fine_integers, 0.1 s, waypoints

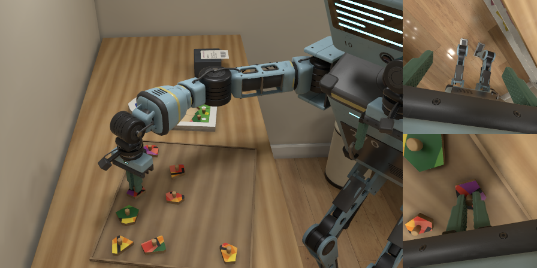R 674 -418 32, 0 0 -100, 26 -97 0, 11. L 350 107 289, 0 0 -100, 0 -100 0, 110. Base. Camera 1142 413 915, -52 -61 -60, -75 66 -1
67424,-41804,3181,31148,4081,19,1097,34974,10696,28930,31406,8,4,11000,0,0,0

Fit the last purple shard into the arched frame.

67221,-42029,5709,31168,3947,14,679,34947,10690,28978,31406,8,4,11000,5,2,0
